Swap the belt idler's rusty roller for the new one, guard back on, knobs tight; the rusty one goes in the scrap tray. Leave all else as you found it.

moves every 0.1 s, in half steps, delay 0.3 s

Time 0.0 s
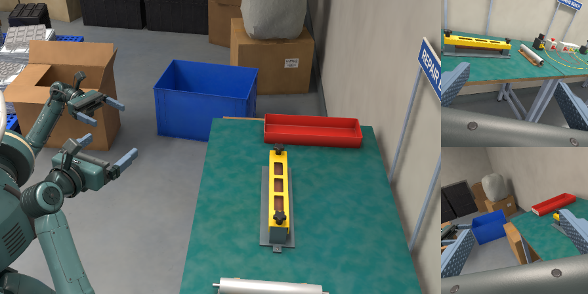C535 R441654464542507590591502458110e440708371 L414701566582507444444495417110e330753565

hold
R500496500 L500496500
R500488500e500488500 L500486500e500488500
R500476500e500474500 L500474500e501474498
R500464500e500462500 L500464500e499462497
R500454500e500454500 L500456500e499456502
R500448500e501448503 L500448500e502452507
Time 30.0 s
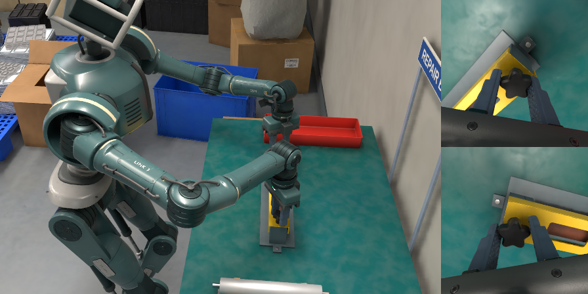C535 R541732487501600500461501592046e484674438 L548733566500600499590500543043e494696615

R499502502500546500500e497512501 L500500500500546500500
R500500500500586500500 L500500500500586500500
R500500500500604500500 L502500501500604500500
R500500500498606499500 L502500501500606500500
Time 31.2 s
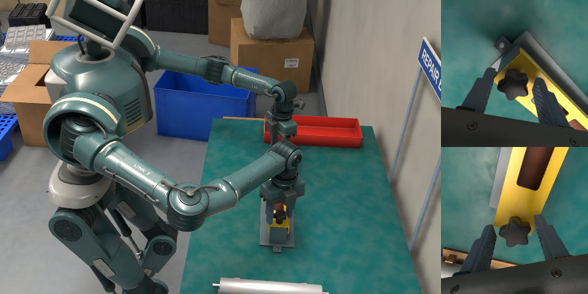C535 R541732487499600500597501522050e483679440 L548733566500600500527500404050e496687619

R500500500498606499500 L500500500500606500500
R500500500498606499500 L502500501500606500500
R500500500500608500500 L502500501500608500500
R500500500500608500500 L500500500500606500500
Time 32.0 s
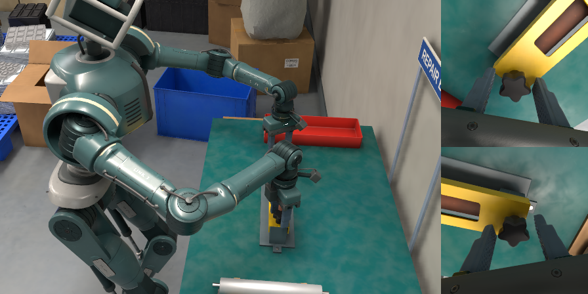C535 R542732487500600500518500402050e482683441 L548733566500600500403500477050e498681621

R502500501500608500500 L502500501500606500500
R501500498500608500500 L500500500500606500500
R501500498498606499500 L500500500500606500500
R500500500498606499500 L500500500500608500500
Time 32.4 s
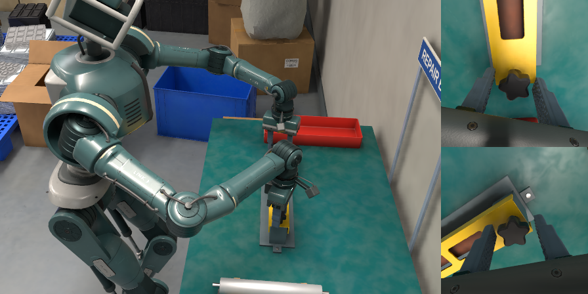C535 R542732487500600500441500419050e482687442 L548733566500600500416500555050e498679622

R499498502498608499500 L502500501500608500500
R500500500498606499500 L502500501500606500500
R500500500500608500500 L500500500500608500500
R501500498500602500500 L500500500500600500500
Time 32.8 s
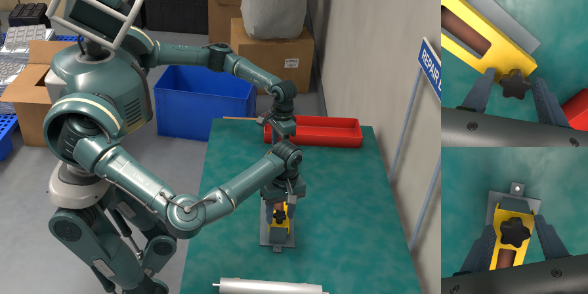C535 R542732487500600500401500486050e481690444 L548733566500600500481500598050e499677622

R500500500498564499500 L500500500500564500500
hold
R500500500500502500500
R500500500500500500460 L500500500502500501460
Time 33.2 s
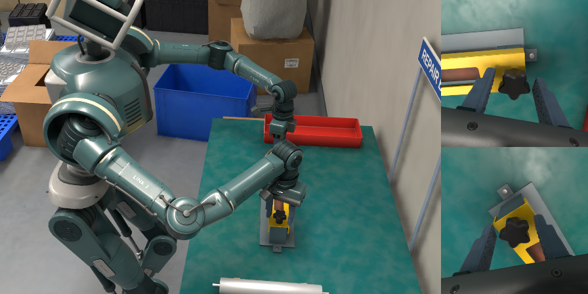C535 R542732486500600500414500551050e481693445 L549733566500600499547501589050e499675623

R500500500500500500460 L500500500502500501460
R500500500500500500460 L500500500500500500460
R500500500500500500463 L500500500500500500462
hold
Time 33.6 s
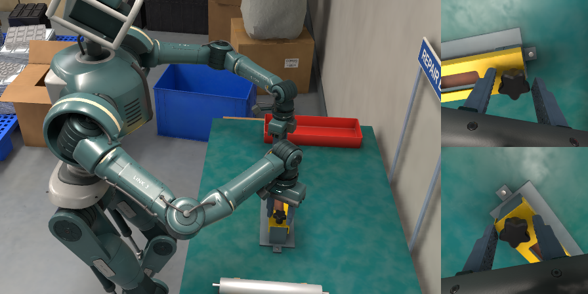C535 R542732487500600500415500552037e481693445 L549733566500600500548500588038e499675622

hold
R499500502500492500500 L500500500498492499500
R499500502502454501500 L498500499498456499500
R499500502502414501500 L498500499500416500500
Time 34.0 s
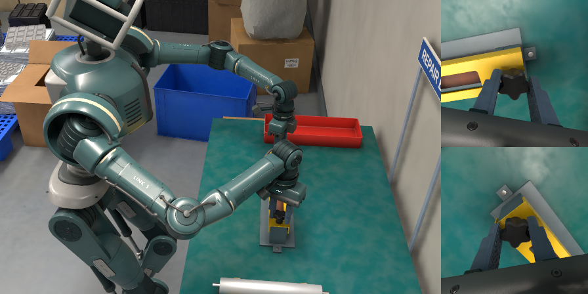C535 R542732486500600499415500552033e481693445 L549733566500600500548500588034e499675622

R499500502502396501500 L498500499500396500500e496516499
R499500502501392503500 L498500499498392499500
R497500503501392503500 L497500497498394499500
R497500503501394503500 L497500497500394500500
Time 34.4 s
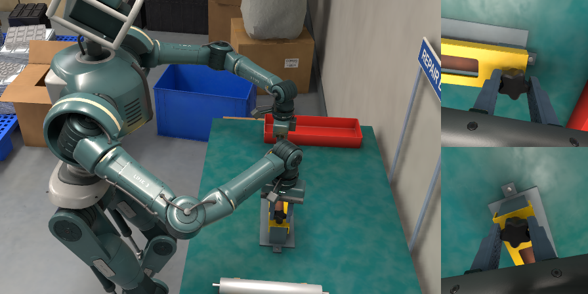C535 R542732487500600500400500502033e481690444 L549733566500600500497500600034e499677622

R497500503501392503500 L497500497498392499500
R495500502501392503500 L498500495498392499500
R495500502501394503500 L499500496498394499500
R495500502501394503500 L500500494498394499500
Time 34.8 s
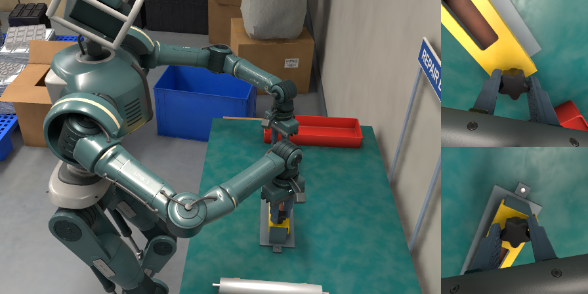C535 R542732487501600500430500429033e482687442 L548733566500600500425500567034e498679622

R494500500501392503500 L500500494498394499500
R494500500499390502500 L502500494498392499500
R494500500499392502500 L502500494500394500500
R494498498499392504500 L502500494501392498500
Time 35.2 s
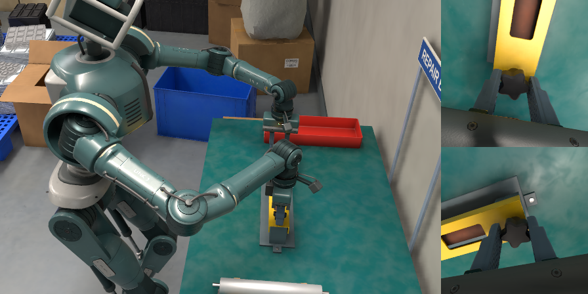C535 R542732487501600500503500400033e482684441 L548733566499600500400499493034e498681622

R494498498499392504500e499494497 L504500495499392497500
R495498496499392502500 L504500495499392497500
R495498496499394502500 L506500496501392498500
R495498496499392502500 L506500496501392498500e498518489
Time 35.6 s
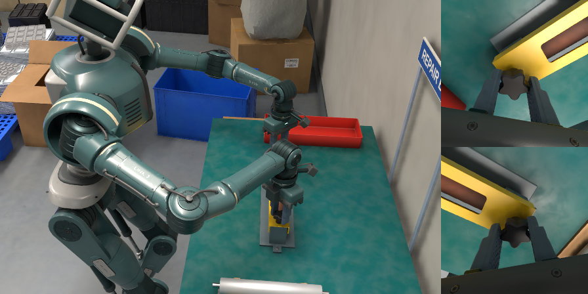C535 R542732487501600500574499433033e483681440 L548733566499600500436499423034e497684621

R498498495499392502500 L505500498501392498500
R498498495499392502500 L507500498501392498500
R498498495499394502500 L506500500501392498500
R498498495499394502500 L506500500501392498500
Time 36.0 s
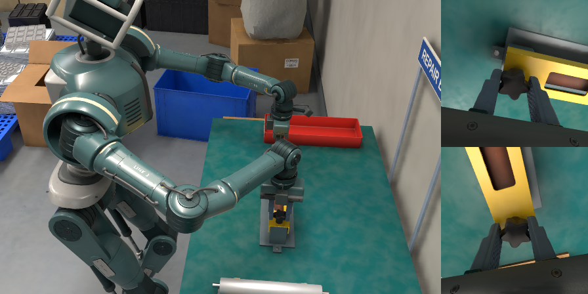C535 R542732487501600500600499507033e483679439 L548733565499600500511500401034e497687619

R499498496499394502500 L504500501500394500500
R499498496499394502500 L504500501502394501500
R499498496499392502500 L504500501502392501500
R501498496499392502500 L503500503500392500500e495522485
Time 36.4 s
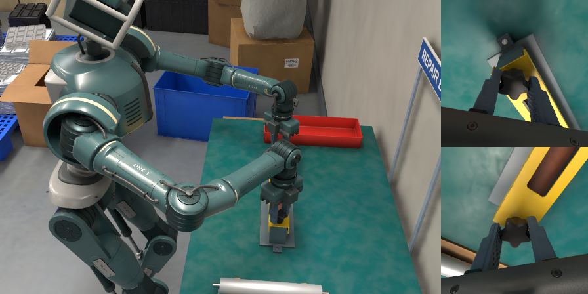C535 R541732487501600500564499577033e483677438 L548733565500600499579500439034e496690618

R501498498499394502500 L501500503500392500500
R501498498499400502500 L501500503500400500500
R501498498499438502500 L499500502500438500500
R501498498498478499500
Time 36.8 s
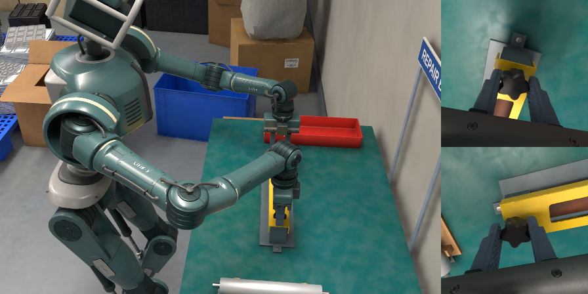C535 R542732487500600500488500599033e483675438 L549733566500600500599500516034e495694615

hold
hold
R500498500500500500517 L499500502500500500516
hold
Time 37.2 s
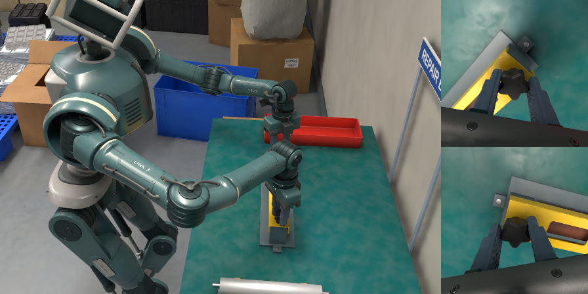C535 R542732486500600500461500592033e484674438 L549733566500600500591500542034e494696614

hold
R500500500
R500502500498508499500 L501502498500508500500
R500500500498546499500 L500500500500544500500
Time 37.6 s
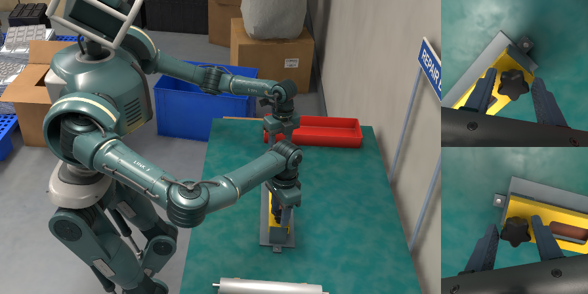C535 R542731486500600500461500592050e484674438 L549733566500600500591500542050e494696615

R499500502500586500500 L500500500500584500500
R500500500500604500500 L500500500500604500500
R500502500500606500500 L501500498500608500500
R500502500498608499500 L501498498500608500500
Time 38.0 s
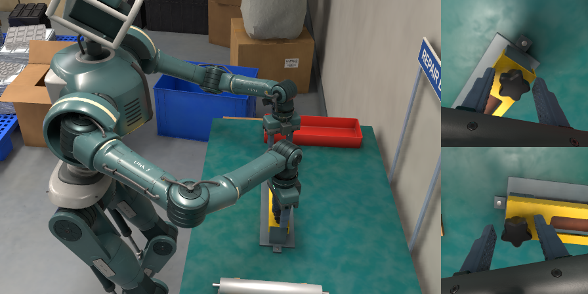C535 R542731486500600500494500600050e484675439 L549733566500600500599500511050e495694616

R499500502498608499500 L500498500500608500500
R499500502500606500500 L500500500500606500500
R498500499500606500500 L500500500500606500500
R500500500500608500500 L500500500500608500500
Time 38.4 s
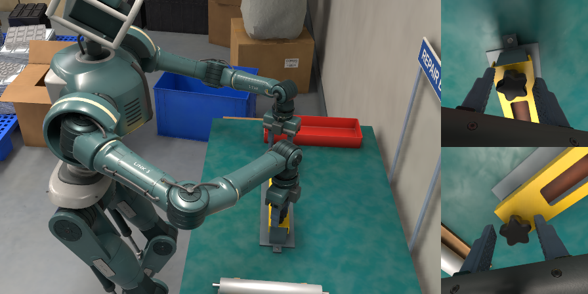C535 R542732486500600499568501573050e483677439 L549733566500600500576500435050e496690618

R500500500498608499500 L500500500500608500500
R500502500498610499500e497516503 L498500499500608500500
R500500500499608497500 L500498500500606500500
R498500499500606500500 L500500500500608500500
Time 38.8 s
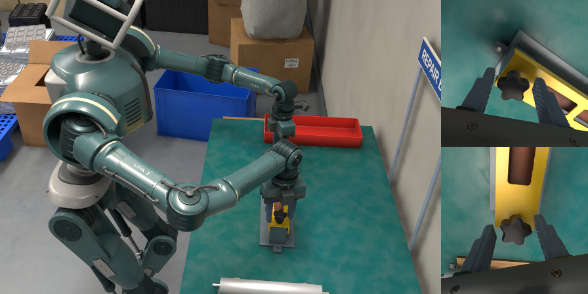C535 R542732487499600500600501502050e483678439 L549733566500600500506500400050e497686619

R500500500500608500500 L500500500498608499500
R500500500498608499500 L500500500500608500500
R499502502498608499500 L500500500500608500500
R499500502498606499500 L501500498500606500500e502494501
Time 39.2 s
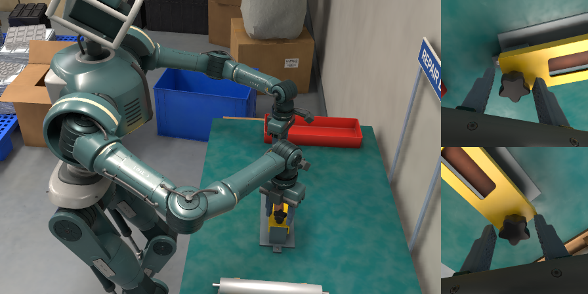C535 R542732486500600500571500429050e483681440 L548733566500600500433500426050e497683621

R500500500500608500500 L500500500500608500500
R500500500500608500500 L498500499500610500500
R498502499498608499500 L500498500500608500500
R499500502498608499500 L500500500500608500500
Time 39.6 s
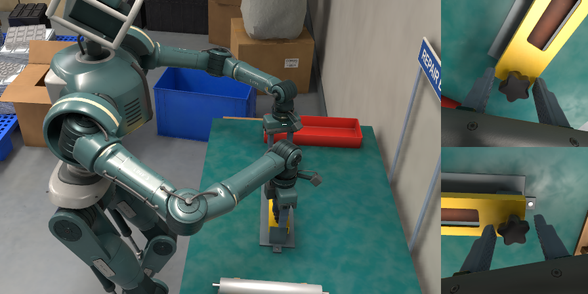C535 R541732487500600500497500400050e482684441 L548733566500600500400500498050e498681621

R499500502498606499500 L500500500500606500500
R500500500498608499500e497520509 L500500500500608500500
R500500500500610500500 L500498500500608500500
R500502500500608500500 L500500500500606500500
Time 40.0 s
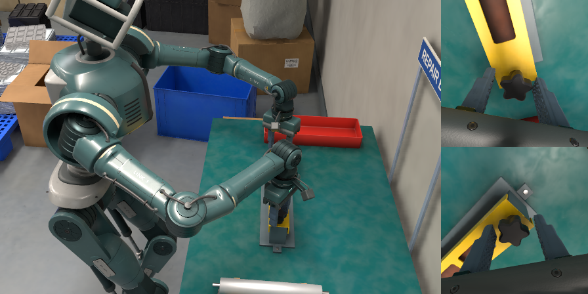C535 R541732487500600500426500432050e482687442 L548733566500600500429500571050e498678622

R500500500498606499500 L500500500500606500500
R499500502498606499500 L500500500502608501500
R500500500498600499500 L500500500500602500500
R500502500500564500500 L499500497500562500500
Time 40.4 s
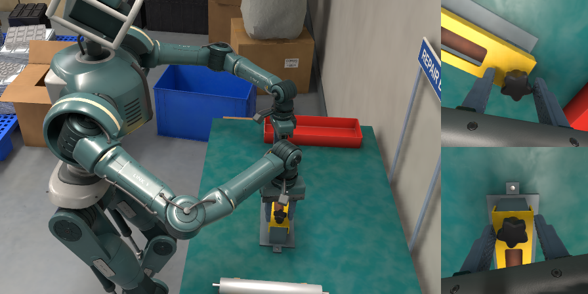C535 R541732487500600500400500507050e481691444 L548733565500600499502501600050e499676622

L500500500500522500500
hold
R500500500500500500460 L500500500500500500460
R500500500500500500460 L500500500500500500460
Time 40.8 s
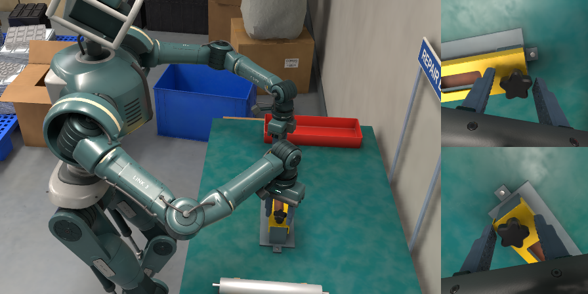C535 R541732487500600500415500553050e481693445 L548733565500600500549500587050e499675622

R500500500500500500460 L500500500500500500460
R500500500500498500464 L500500500500498500465
R497500501500492500500 L500500500500492500500
R498500499500454500500 L500500500500456500500
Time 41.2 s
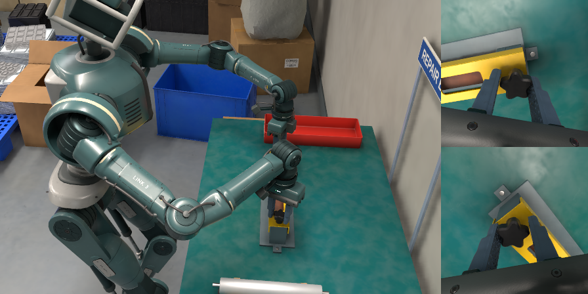C535 R541732487500600500415500553034e481693445 L548733565500600500549500587034e499675622

R498500499500414500500 L501500498500414500500
R498500499500394500500 L501500498500394500500
R498500499502392501500 L501500498500394500500
R498498499501392503500 L501500498500394500500
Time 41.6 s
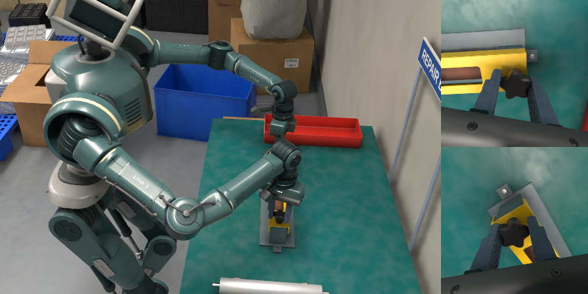C535 R541732487500600500403500523034e481691444 L548733566500600500518500598033e499676622

R498498499501392503500 L501500498500394500500e497516497
R498498499502390501500 L501500498500392500500
R498498499501390503500 L501500498500394500500
R496498499499392502500 L501500498500394500500
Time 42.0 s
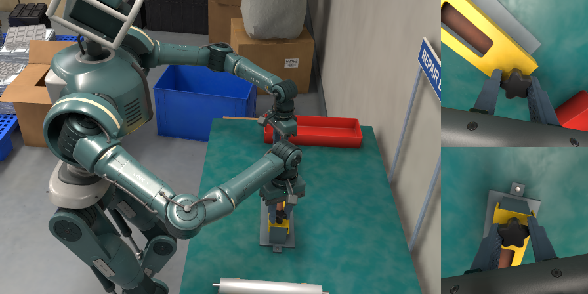C535 R542732486500600500416500446034e482688442 L549733566500600500441500581033e499678622

R496498499501392503500 L501500496500392500500
R496498499501390503500 L501500496500392500500
R496498499499390502500 L501500496500394500500
R496498499499390502500 L503500497500392500500
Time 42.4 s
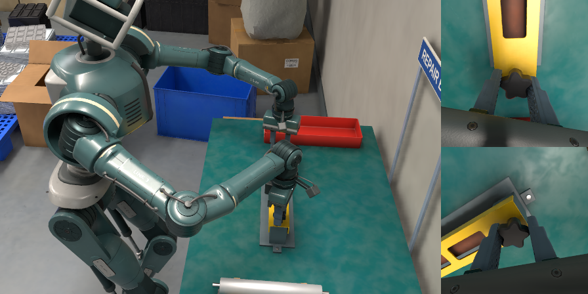C535 R542732486500600500481500402034e482684441 L549733566500600500401500513033e498680622

R496498499501390503500 L503500497498390499500
R496498499501390503500 L503500497499390497500
R496498499499390502500 L503500497501392498500
R496498499499390502500 L503500497499392497500
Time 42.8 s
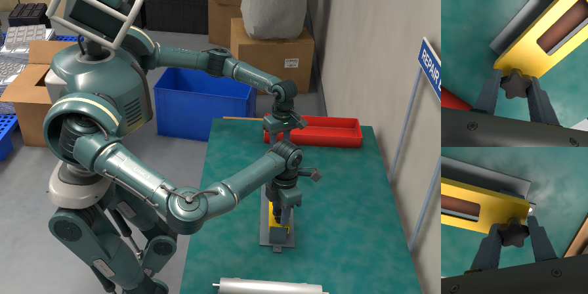C535 R542732487501600500558500418034e483681440 L548732566499600500421499438033e498682621

R497498497501392503500 L503500497501392498500
R497498497501390503500 L503500497501390498500e495520490
R497498497499392502500 L503500499501394498500
R497498497499390502500 L503500499501392498500
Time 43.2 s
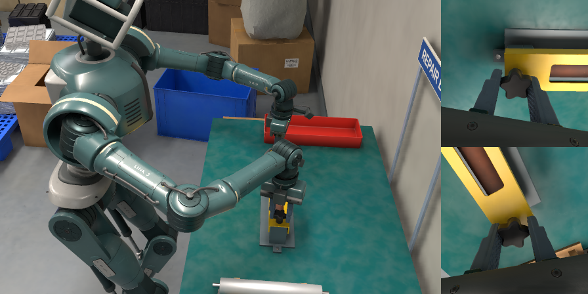C535 R542732487501600500599499486034e483679440 L548732566499600500491500400033e497685620

R497496497499392502500 L503498499501392498500
R497496497499390502500 L503498499501392498500
R499494497499390502500e502496501 L503498499500392500500
R499494497499392502500 L503496499500392500500
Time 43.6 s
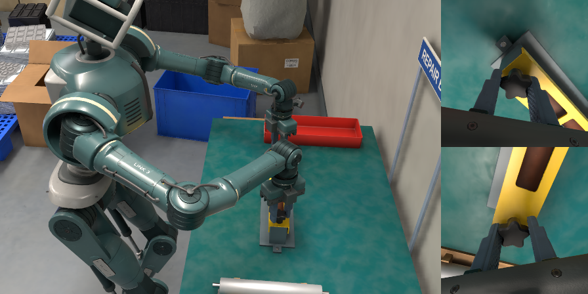C535 R542732487501600500579499562034e483677439 L548732566500600500566500425033e496689619

R499496497499392502500 L502496501500392500500
R498498499500394500500 L500498500500394500500
R498498499500398500500 L501498498500400500500
R500498500500436500500 L500498500502436501500
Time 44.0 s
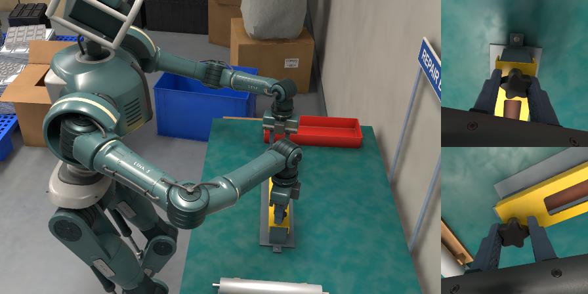C535 R542731487500600500509500600034e484675439 L548732566500600499600500495033e495692617

R500498500500478500500
L500500500500496500500
hold
hold
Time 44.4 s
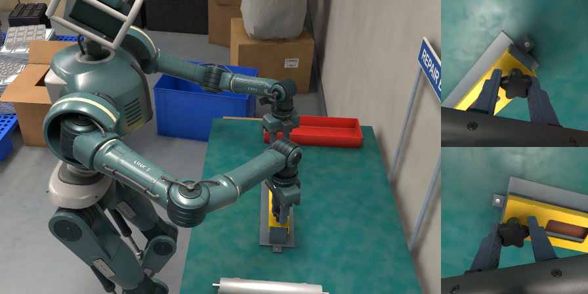C535 R541731487500600500462500592034e484674439 L548731566500600500591500542033e495694615

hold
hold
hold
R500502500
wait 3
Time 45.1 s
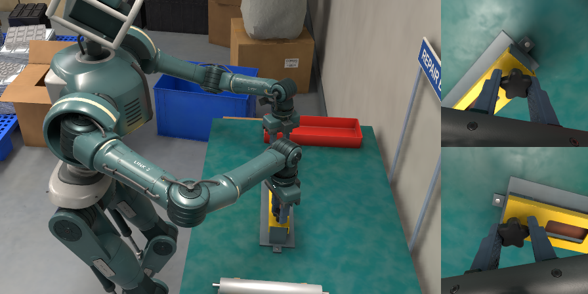C535 R541731487500600500462500592034e484674438 L548731566500600500591500543033e494694615

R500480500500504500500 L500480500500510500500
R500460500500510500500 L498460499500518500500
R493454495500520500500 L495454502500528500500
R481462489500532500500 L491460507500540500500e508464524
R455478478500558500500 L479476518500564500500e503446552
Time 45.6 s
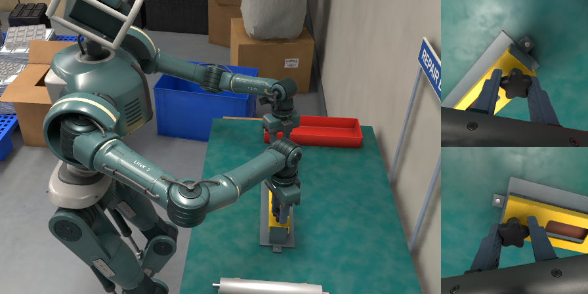C535 R541728487500600500464500593034e484673438 L548729566500600500592500538033e495693615

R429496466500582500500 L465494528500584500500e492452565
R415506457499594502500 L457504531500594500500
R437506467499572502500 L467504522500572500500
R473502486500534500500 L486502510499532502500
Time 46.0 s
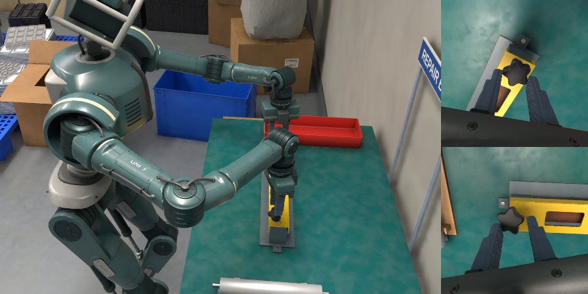C535 R535721484501600500497500600023e478671430 L545722568500600500600500500023e496683625

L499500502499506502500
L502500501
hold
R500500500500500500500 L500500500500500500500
